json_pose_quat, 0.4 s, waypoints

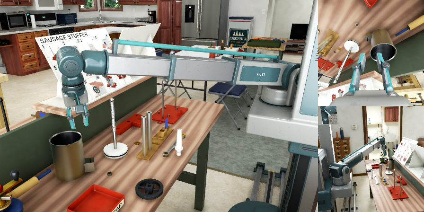R 644 659 228, 17 -20 -97, 62 78 -5, 30. Base. Camera 51 1263 603, 40 -84 -37, -90 -43 0
{"arm": {"position": [0.644, 0.659, 0.228], "rotation": [0.112, 0.322, 0.938, -0.067], "gripper": 0.030}, "base": [0.000, 0.000, 0.000]}

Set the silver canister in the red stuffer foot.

{"arm": {"position": [0.671, 0.630, 0.155], "rotation": [0.157, 0.416, 0.893, -0.073]}}
